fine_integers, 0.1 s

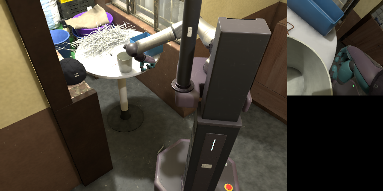R 405 362 717, 0 0 -100, 76 -65 0, 4, tips 18 33 107, 19 60 108, 6 44 74, -10 40 66, -22 39 60. Camera -778 197 1629, 72 12 -69, 14 -99 -2
40539,36211,71726,28567,13044,-35,392,1764,3322,10659,1859,6048,10772,629,4380,7437,-964,4014,6597,-2160,3878,5976

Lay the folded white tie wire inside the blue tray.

40541,36205,71729,28568,13042,-35,341,1766,3330,10659,1859,6045,10765,627,4395,7443,-976,4005,6538,-2144,3872,5954
